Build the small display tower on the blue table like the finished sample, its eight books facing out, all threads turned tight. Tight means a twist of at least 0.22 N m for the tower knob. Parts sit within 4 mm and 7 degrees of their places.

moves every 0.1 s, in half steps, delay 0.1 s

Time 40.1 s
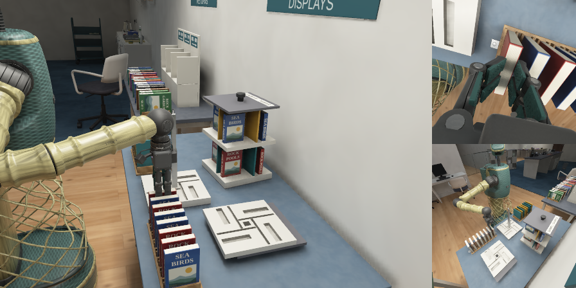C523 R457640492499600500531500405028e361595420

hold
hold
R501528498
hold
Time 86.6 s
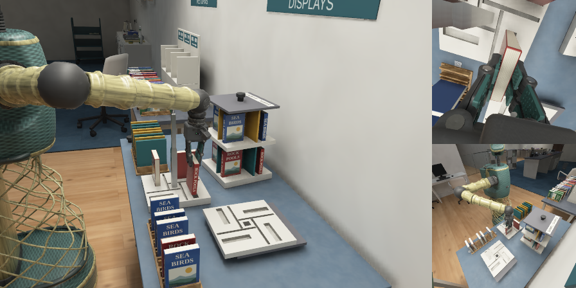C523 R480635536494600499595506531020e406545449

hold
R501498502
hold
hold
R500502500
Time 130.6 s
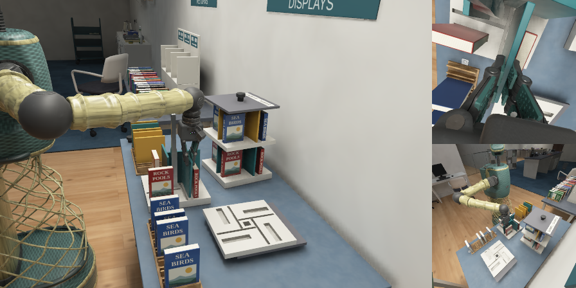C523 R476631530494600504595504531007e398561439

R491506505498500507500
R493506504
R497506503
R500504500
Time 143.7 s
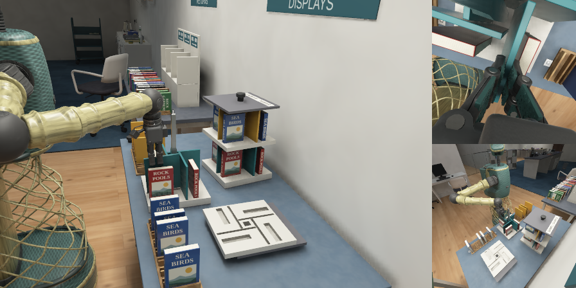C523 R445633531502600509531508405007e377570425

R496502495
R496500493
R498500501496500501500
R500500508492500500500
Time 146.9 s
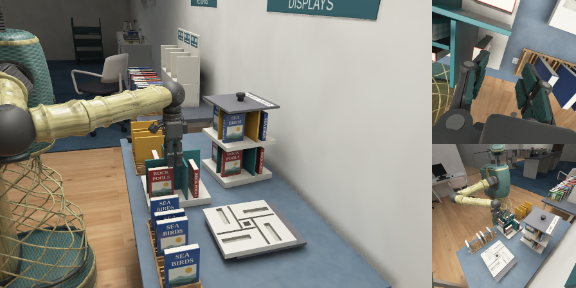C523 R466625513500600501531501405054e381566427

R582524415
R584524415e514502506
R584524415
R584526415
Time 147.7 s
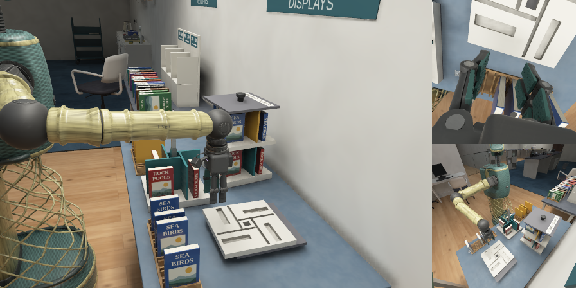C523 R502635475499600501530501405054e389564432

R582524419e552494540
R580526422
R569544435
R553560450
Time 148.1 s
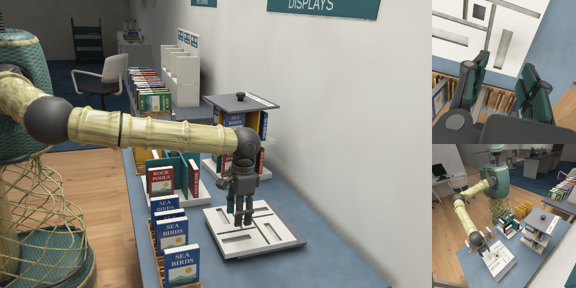C523 R520642457499600501530502405054e400562441

R530560473
R509548495
R498524507
hold
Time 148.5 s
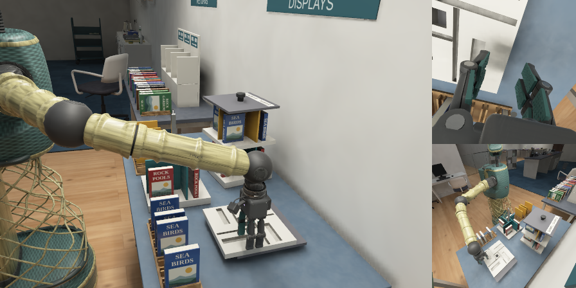C523 R527655450500600501530501405054e408563447

hold
hold
hold
hold
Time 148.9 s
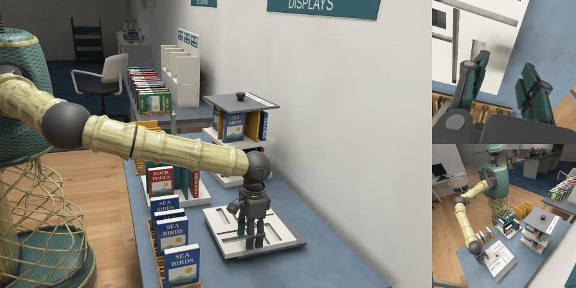C523 R527655451501600500530500405054e407563447

hold
hold
R495504504
R493504504
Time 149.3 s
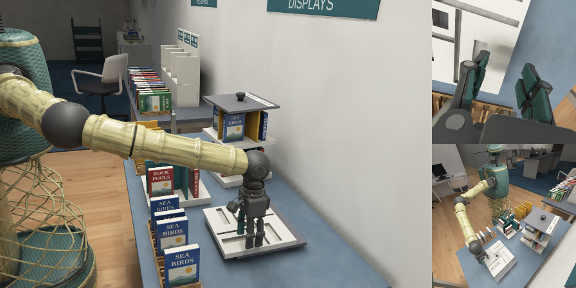C523 R527655451501600500530500405054e406563446

hold
hold
hold
R494514510501500502500
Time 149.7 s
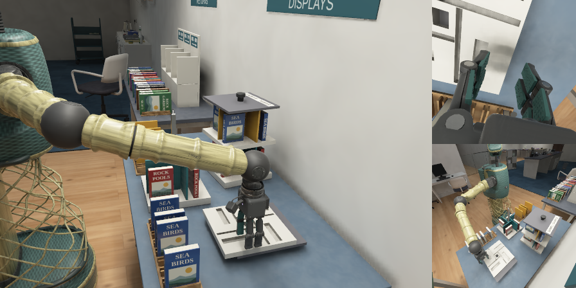C523 R526655451501600500530500405054e406563446

R492526515
R492532517499500504500
R494532514e528534526
R494532510e525536522
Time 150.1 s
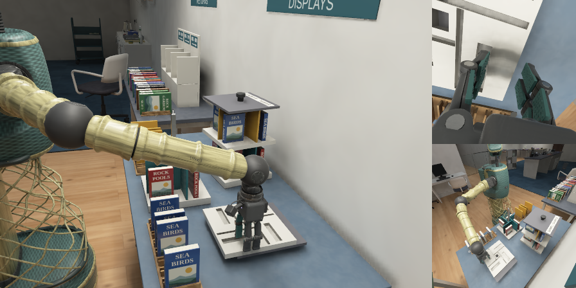C523 R526660454499600500530500405054e408564448

R492530502e525528522
R497516503
hold
hold
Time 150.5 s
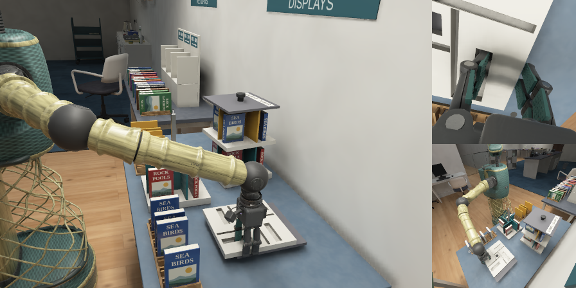C523 R525665454499600500530500405054e409566449

R496500501500500500460
R496500501500500500460
R497500503501500502460
R497502503501500502490
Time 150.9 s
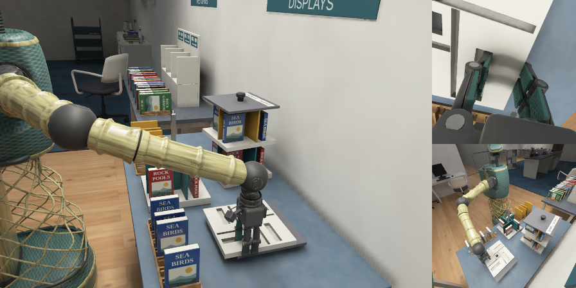C523 R525665454499600500530500405045e409566449

R497502503500500500490
R496502501500500500490
hold
hold
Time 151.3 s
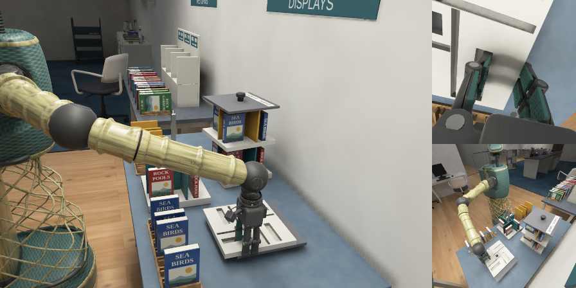C523 R525665454499600500530500405045e409567449

hold
R497502503
hold
hold
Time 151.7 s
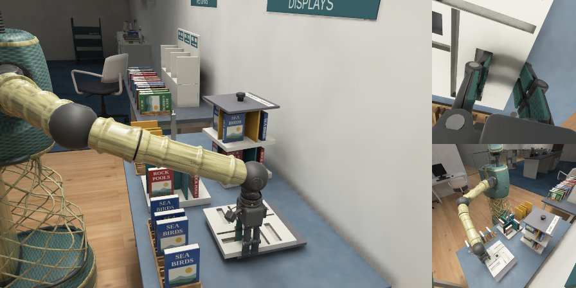C523 R525665454499600500530500405045e409567449

R497478503
R497450503
R497412503
R495384505
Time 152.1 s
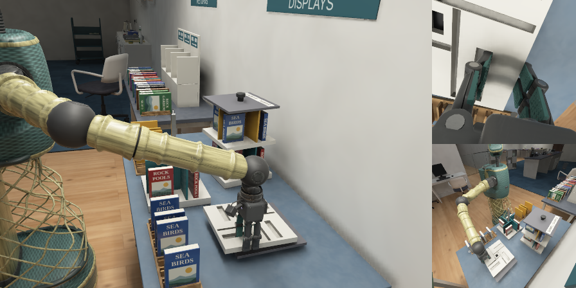C523 R525658454499600498530498405045e409565448

R494370508e495482495
R495370512e500488500
R490372515
R485372521
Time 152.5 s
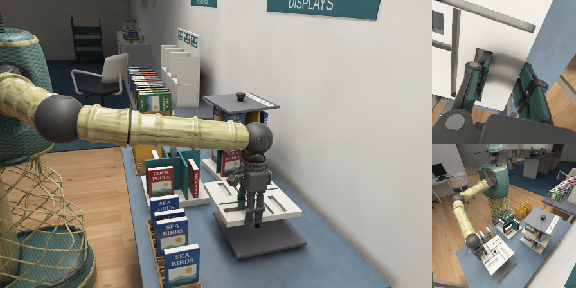C523 R525633453499600498530499405045e404559445

R477374529
R467380538
R456388550
R446398559e484506486
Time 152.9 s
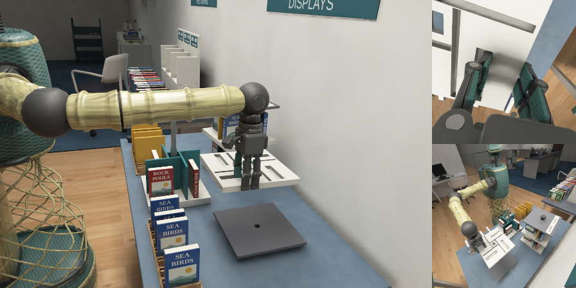C523 R520607458500600498530498405045e400552442

R438410567507498502500e481512483
R429426575507498502500
R425438581
R420448584506500500500
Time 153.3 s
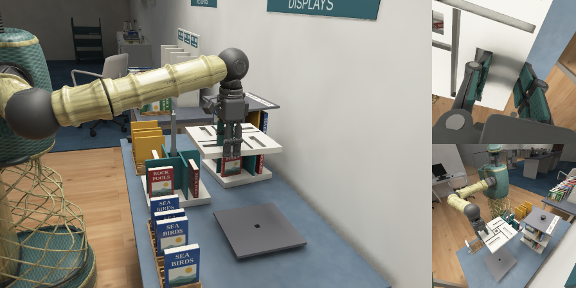C523 R506590471500600498530498405045e394552437

R418456585
R417460583
R418462585507500502500
R418464585
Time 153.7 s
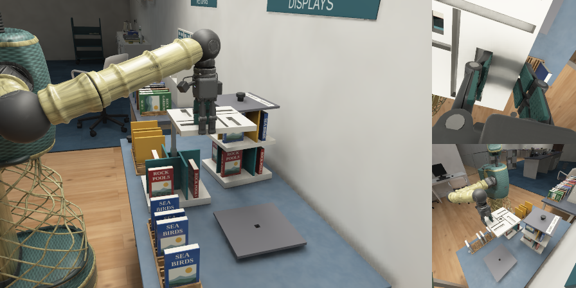C523 R488581489501600499530499405045e389553433

R417462583507498502500
R417462581
R418464581509500502500
R422472578
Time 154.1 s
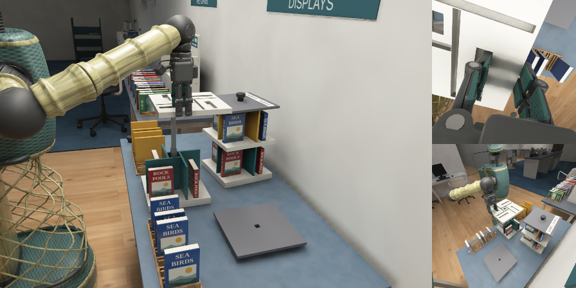C523 R470573506501600500530500405045e386553432

R436500561506500500500
R453530542
R476550517
R495552497
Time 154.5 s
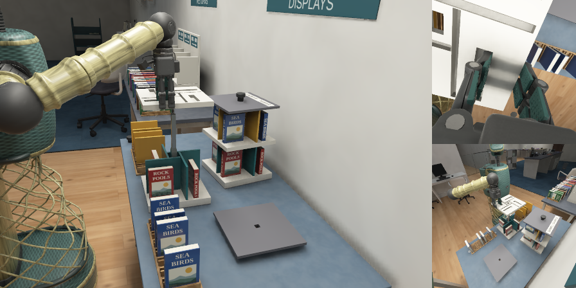C523 R456574521502600500530500405045e385553431

R506536484
hold
hold
hold
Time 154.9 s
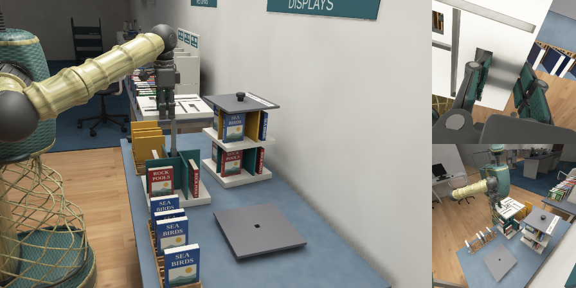C523 R458581517500600502530502405045e383558429

R492490515504498499500
hold
R493492512504500499500
R496494509
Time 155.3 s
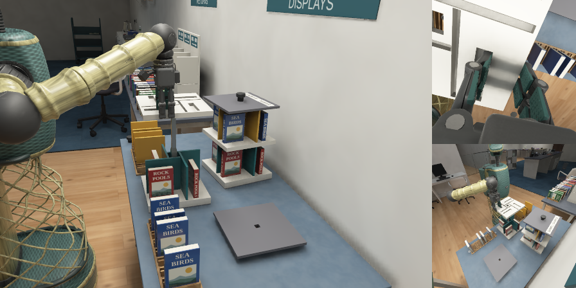C523 R457581518501600503531503405045e384556430

hold
R500504500504500499500
R501510496506500498500
R502512493
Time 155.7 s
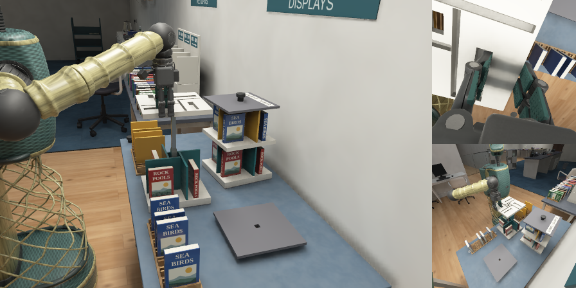C523 R457581520501600503531502405045e384556429

R504512491
R504512491
R502512493
R499506502
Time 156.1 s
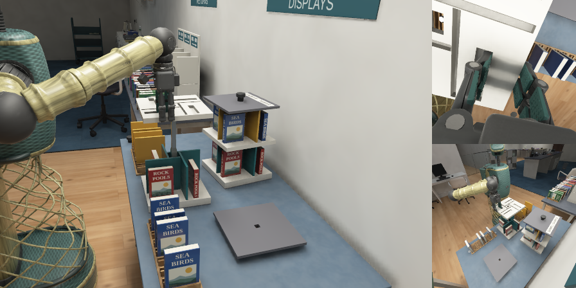C523 R457584519501600504531503405045e382559428

R496504507
R494504510
R496504507
R495506505
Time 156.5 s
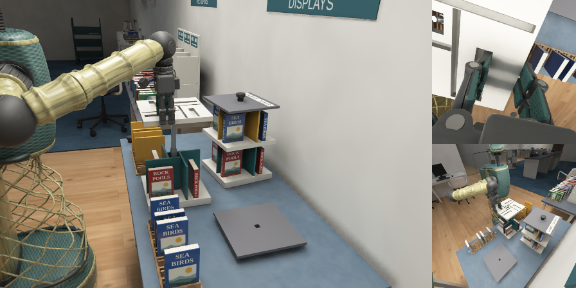C523 R457587519501600504531503405045e382559428

R497504505
hold
hold
hold
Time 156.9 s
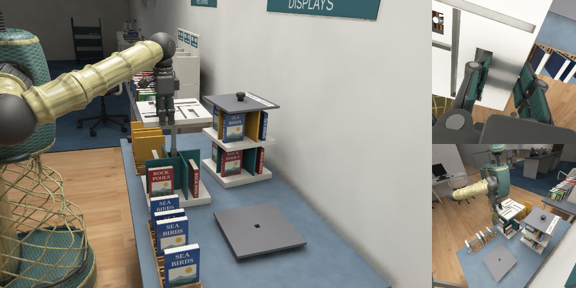C523 R457587520501600504531503405045e382560428

hold
hold
R499496498
R500494500
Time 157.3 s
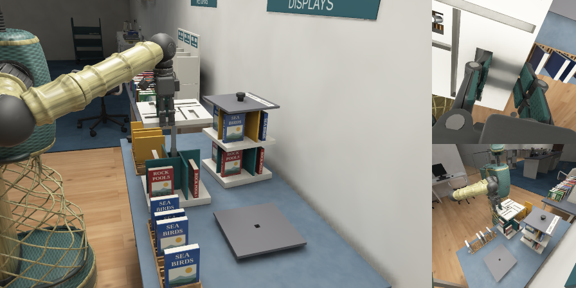C523 R457588519501600504531503405045e381561428

R502494499
hold
hold
hold
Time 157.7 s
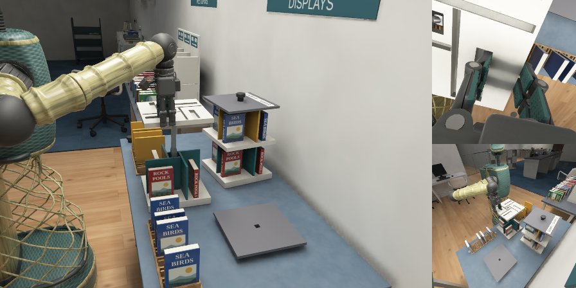C523 R458588518501600504531503405045e381561428

hold
R499520498
R500546500
R499570502
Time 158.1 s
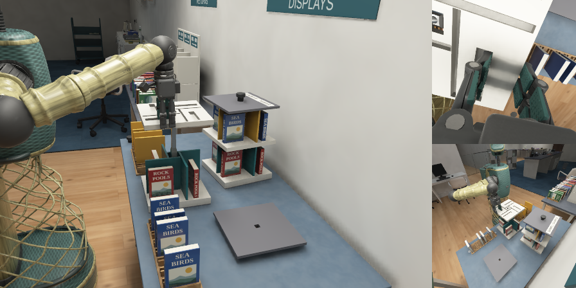C523 R458591518501600504531504405045e381561427

R498584501
R498592501
R498590501
R499574502
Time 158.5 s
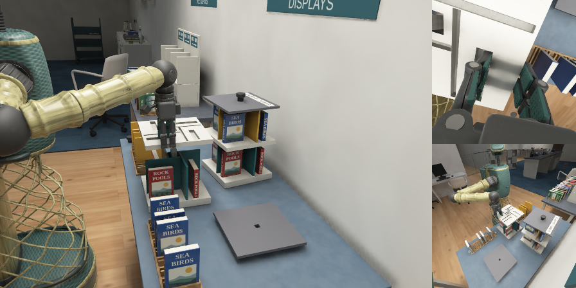C523 R458610518501600504531504405045e378566426

R499554502
R498526501
hold
hold
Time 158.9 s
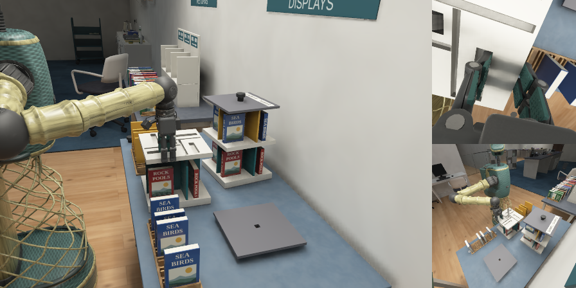C523 R458621518501600504531503405045e378568425

hold
R499498502
R499504502
R499506502
R500506500
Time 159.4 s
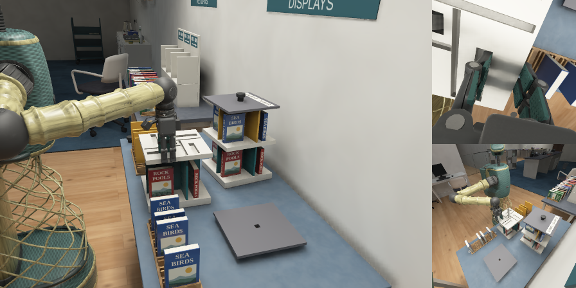C523 R458622518501600504531503405045e377568425

R500508500
R498508501
R500510500
R499510498
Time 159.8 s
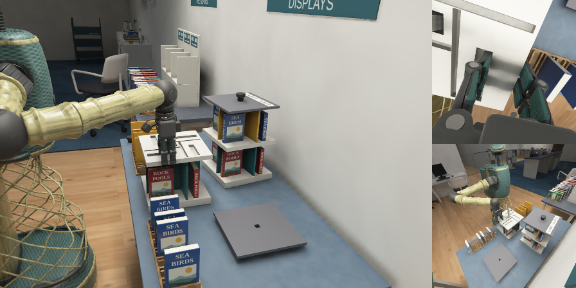C523 R458624519501600505531505405045e377569425

R499510498
R499510496499502498500
R499510498
R499510498
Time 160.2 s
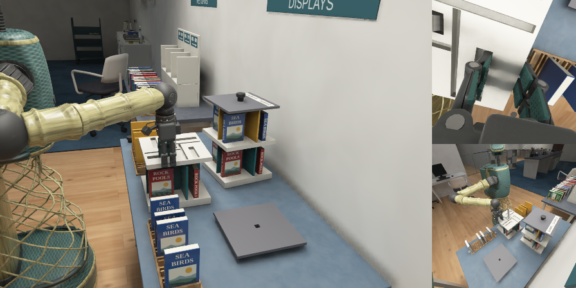C523 R458626519501600505531504405045e377569425

R501510498
R501508496
hold
R499500496
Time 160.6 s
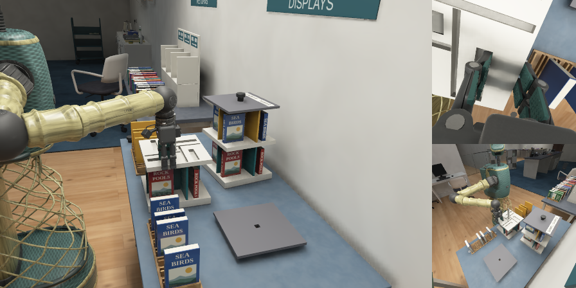C523 R458629519502600505531504405045e377569425

hold
hold
R500496500504500499500
hold
hold
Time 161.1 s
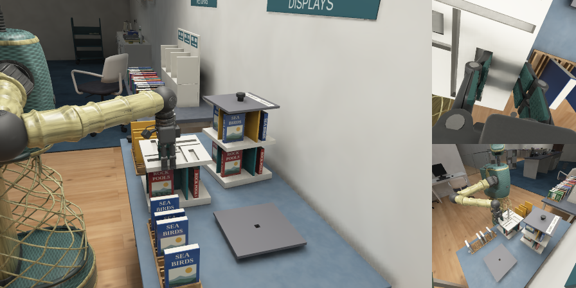C523 R458629519501600506531505405045e377569425

hold
R498496501
hold
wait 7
R499498502500500500510
